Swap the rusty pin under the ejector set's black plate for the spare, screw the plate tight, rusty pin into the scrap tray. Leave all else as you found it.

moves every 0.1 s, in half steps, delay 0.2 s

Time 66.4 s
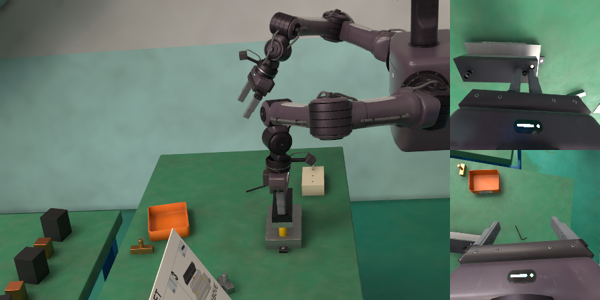C524 R494697766444583502489490599110e577651821 L516742676500600500484500401014e546649613

L502498501
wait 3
L503500499500546500500
L503500499500594500500e498484511
L503498499500608500500
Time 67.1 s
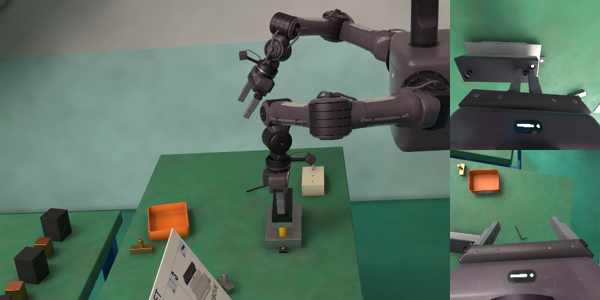C524 R494697766444583502489490599110e577651821 L516741676500600500484500401014e546648613

L503496499500608500500
L503498499500608500500e499482509
L503500499500608500500
L503500499502608501500e501480510
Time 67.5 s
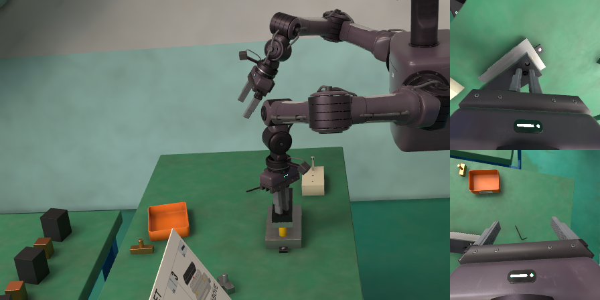C524 R494697766444583502489490599110e577651821 L516741676500600500420500440014e546645614

L503498499502608501500
L501498498500608500500
L501498498500608500500e499480516
L501498498500608500500
